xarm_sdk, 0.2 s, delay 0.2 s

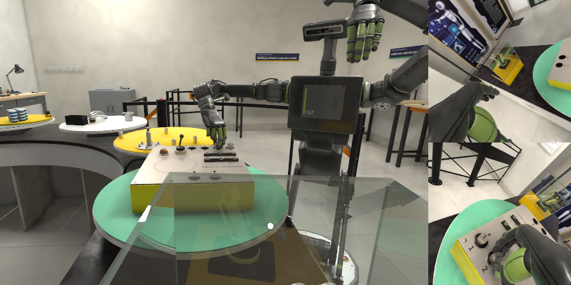R 428 -334 195, -1 0 -100, 58 81 -1, 15, tips 15 32 124, 24 61 125, 6 61 125, -10 43 56, -22 42 51. L 477 95 503, 0 0 -100, -100 0 0, 96, tips 15 12 123, 21 -106 124, 4 -106 125, -13 -107 122, -28 -104 102. Base. Camera 1272 104 464, -85 -46 -27, -47 88 0
right.set_servo_cartesian([428.2, -334.0, 195.3, -179.7, -0.4, 144.6])
right.set_gripper_position(129)
right.move_thumb(15.2, 31.7, 123.9)
right.move_index(24.2, 61.4, 125.2)
right.move_middle(5.9, 61.1, 125.1)
right.move_ring(-9.9, 42.6, 55.9)
right.move_little(-21.8, 41.7, 50.5)
left.set_servo_cartesian([476.9, 95.2, 502.9, 179.9, 0.1, -90.0])
left.set_gripper_position(850)
left.move_thumb(15.1, 12.0, 123.1)
left.move_index(21.1, -105.6, 124.2)
left.move_middle(4.0, -106.2, 125.3)
left.move_ring(-12.5, -106.9, 121.5)
left.move_little(-28.1, -104.4, 102.2)
base.move(0.0, 0.0, 0.0)

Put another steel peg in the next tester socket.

right.set_servo_cartesian([428.2, -334.1, 194.8, -179.7, -0.3, 144.6])
right.set_gripper_position(235)
right.move_thumb(15.2, 24.7, 124.0)
right.move_index(24.4, 69.3, 125.0)
right.move_middle(5.9, 69.5, 125.0)
right.move_ring(-9.9, 41.3, 58.0)
right.move_little(-21.2, 41.3, 50.8)
left.set_servo_cartesian([477.0, 95.0, 502.8, 179.9, 0.0, -90.0])
base.move(-0.1, -0.1, 0.0)
